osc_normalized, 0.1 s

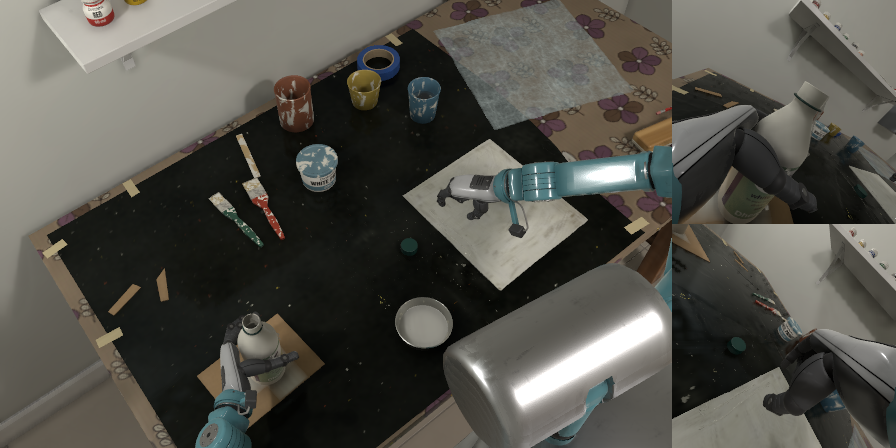R 568 -345 90, 26 0 -96, 86 46 24, 31, tips 15 15 124, 15 79 126, 6 43 74. L 565 122 103, 15 -95 -28, -99 -15 -2, 96, tips 15 12 123, 21 -96 126, 4 -106 125. Camera 9 305 1222, 49 -31 -81, -60 -80 -6

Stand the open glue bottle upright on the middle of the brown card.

[0.000, 0.000, 0.000, 0.000, 0.000, 0.000, 0.36, 0.000, 0.000, 0.000, 0.000, 0.000, 0.000, 0.000, 0.000, 0.000, -0.009, 0.053, 0.018, 0.000, 0.000, 0.000, -1.00, 0.000, 0.000, 0.000, 0.000, 0.000, 0.000, 0.000, 0.000, 0.000]
